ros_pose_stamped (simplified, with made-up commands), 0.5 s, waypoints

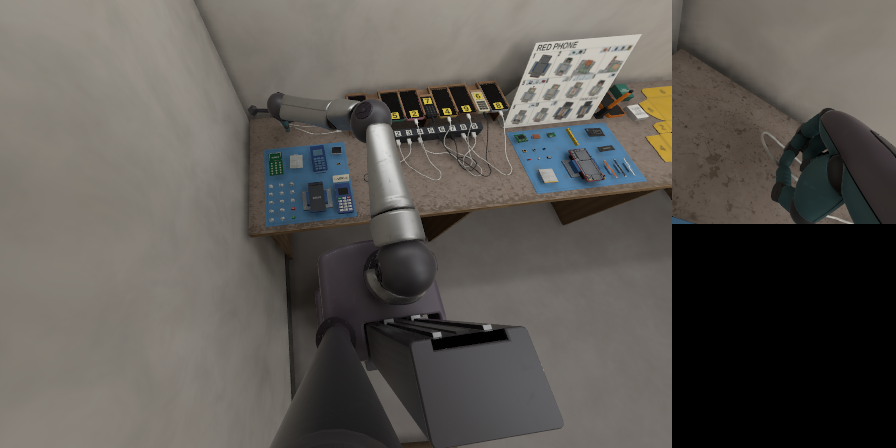R 749 253 46, 0 0 -100, 99 -10 0, 0, tips 17 39 107, 19 52 108, 6 45 63, -10 42 56, -22 42 51. Base. Camera -1 148 792, 36 -5 -93, -13 -99 0
pose: {position: {x: 0.7493, y: 0.2532, z: 0.0461}, orientation: {x: 0.742, y: 0.671, z: 0.001, w: 0.001}}
gripper: {position: 0.0000}
thumb: {thumb_x: 0.0174, thumb_y: 0.0394, thumb_z: 0.1073}
index: {index_x: 0.0191, index_y: 0.0516, index_z: 0.1081}
middle: {middle_x: 0.0063, middle_y: 0.0451, middle_z: 0.0627}
ring: {ring_x: -0.0103, ring_y: 0.0417, ring_z: 0.0562}
little: {little_x: -0.0219, little_y: 0.0419, little_z: 0.0508}
base: {forward: 0.0000, left: 0.0000, turn_left: 0.000}

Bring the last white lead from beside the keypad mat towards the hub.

pose: {position: {x: 0.7490, y: 0.1726, z: 0.1534}, orientation: {x: 0.784, y: 0.621, z: 0.001, w: 0.001}}
gripper: {position: 0.0004}
thumb: {thumb_x: 0.0183, thumb_y: 0.0469, thumb_z: 0.1030}
index: {index_x: 0.0201, index_y: 0.0455, index_z: 0.1040}
middle: {middle_x: 0.0063, middle_y: 0.0444, middle_z: 0.0633}
ring: {ring_x: -0.0103, ring_y: 0.0426, ring_z: 0.0558}
little: {little_x: -0.0214, little_y: 0.0417, little_z: 0.0509}
base: {forward: 0.0000, left: -0.0002, turn_left: 0.000}
